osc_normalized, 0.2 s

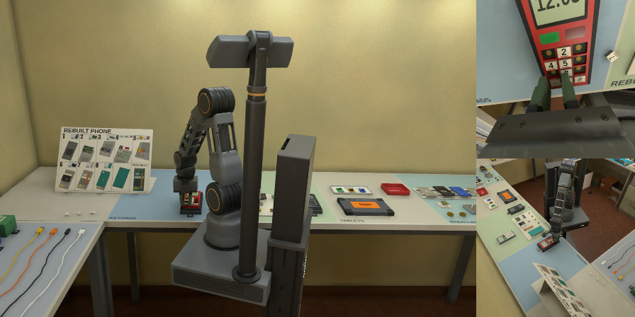R 290 -177 50, 0 0 -100, -95 -32 0, 22. Base. Camera -260 1043 735, 25 -90 -35, -96 -28 4

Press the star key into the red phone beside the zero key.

[0.000, 0.000, 0.000, 0.000, 0.000, 0.000, 0.34, 0.000, 0.000, 0.000]
